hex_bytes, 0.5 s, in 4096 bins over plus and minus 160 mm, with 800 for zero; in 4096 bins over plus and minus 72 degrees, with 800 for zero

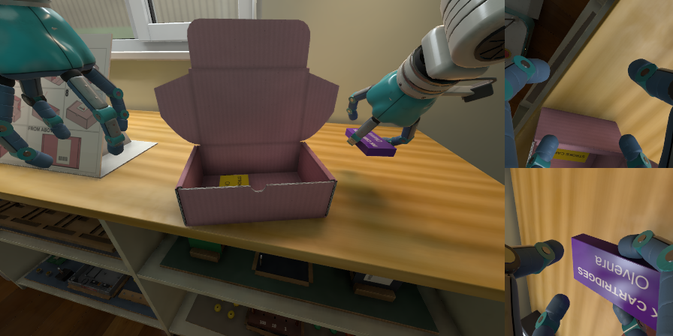R 222 117 349, 8 71 70, -75 50 -43, 59, tips 0 -34 122, 38 0 123, 0 38 123, -32 0 122. L -209 89 221, -2 99 11, -93 -6 35, 80, tips 0 47 123, 47 0 123, 0 -47 123, -46 0 123. Base. Head 0 31. Camera 226, 0 52 86, 100 0 0

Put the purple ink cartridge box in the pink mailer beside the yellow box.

4F1CC75607777A876AA608008008008008008008008008008008008008008008008008008005DA800800800800800800800800800800800800800800800800800
